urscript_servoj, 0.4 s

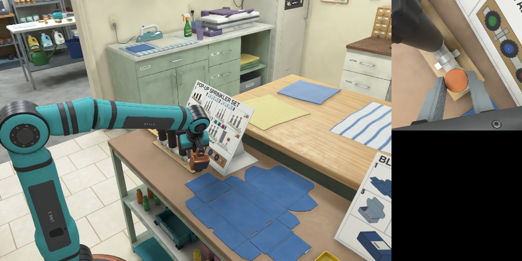R joints 30 -4 113 22 66 97, 583 -213 71, 26 25 -93, 70 -72 0, 31. Base. Camera -327 -784 793, 74 45 -49, 50 -87 -4
servoj([0.5248, -0.0730, 1.9765, 0.3914, 1.1575, 1.6991])
rq_move(184)
set_base([0.000, 0.000, 0.0000])

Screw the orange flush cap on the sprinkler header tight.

servoj([0.4501, -0.1531, 2.0548, 0.2189, 0.9151, 2.5577])
rq_move(214)
set_base([0.000, 0.000, 0.0001])
